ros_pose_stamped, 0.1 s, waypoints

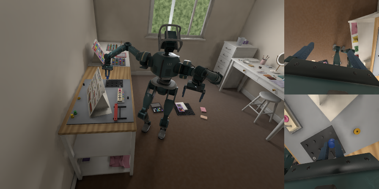R 227 -574 123, 21 4 -98, 26 -97 1, 20. L 478 328 318, 0 0 -100, 0 -100 0, 110. Base. Camera 1379 285 906, -76 -28 -59, -40 92 7
right_pose: {position: {x: 0.2265, y: -0.5744, z: 0.1233}, orientation: {x: -0.986, y: -0.130, z: -0.106, w: 0.007}}
right_gripper: {position: 0.0197}
left_pose: {position: {x: 0.4782, y: 0.3276, z: 0.3180}, orientation: {x: 1.000, y: 0.000, z: 0.000, w: 0.000}}
left_gripper: {position: 0.1100}
base: {forward: 0.0000, left: 0.0000, turn_left: 0.000}

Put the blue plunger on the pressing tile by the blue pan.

right_pose: {position: {x: 0.2516, y: -0.5018, z: 0.1228}, orientation: {x: -0.988, y: -0.128, z: -0.087, w: 0.013}}
right_gripper: {position: 0.0141}
left_pose: {position: {x: 0.4783, y: 0.3274, z: 0.3181}, orientation: {x: 1.000, y: 0.000, z: 0.000, w: 0.000}}
base: {forward: 0.0003, left: 0.0000, turn_left: 0.000}
